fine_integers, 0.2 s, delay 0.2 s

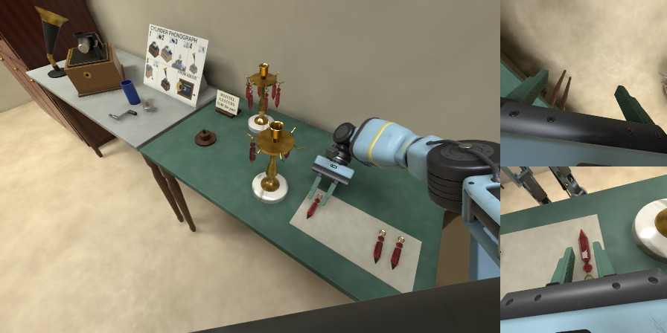R 496 -267 41, -56 54 -63, 69 73 1, 31. L 399 420 328, 0 0 -100, 0 100 0, 110. Base. Camera 175 -12 586, 66 -10 -75, -15 -99 0
49647,-26714,4087,-8391,-21233,-4084,3130,39944,42050,32810,-34,31415,-7,11000,0,0,0

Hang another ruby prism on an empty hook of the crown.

49574,-26710,2066,-8442,-21264,-4107,3130,39935,42045,32827,-44,31411,-2,11000,-7,5,-2
